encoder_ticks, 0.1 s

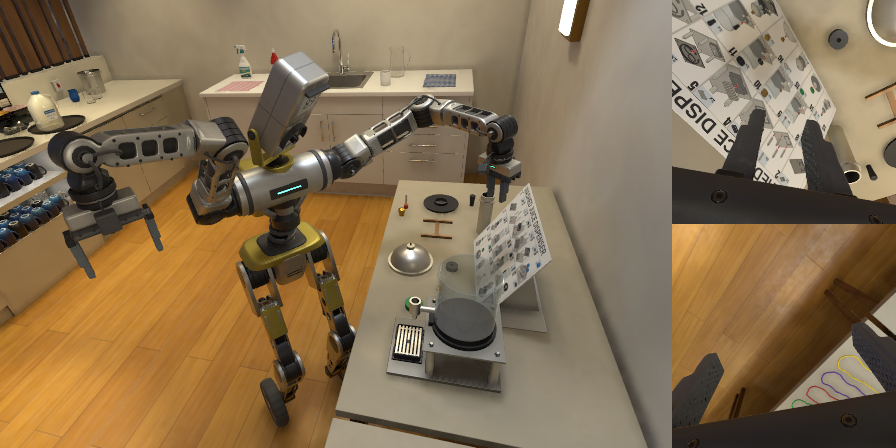R joints 142 -13 97 79 41 104 105, 345 -429 515, 0 0 -100, -10 100 0, 110. L joints -23 116 24 81 -74 92 -88, 406 521 339, -1 12 -99, -100 0 1, 32. Torso joints 417. Base. Camera 1063 -354 941, -74 38 -55, 50 86 -8
3661,1903,3155,2946,2514,3228,3247,110,1786,3363,2316,2974,1209,3100,1043,32,417,0,0,2048

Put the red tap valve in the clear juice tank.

3659,1901,3155,2944,2515,3229,3250,110,1781,3365,2317,2971,1211,3098,1044,32,417,12,0,2078
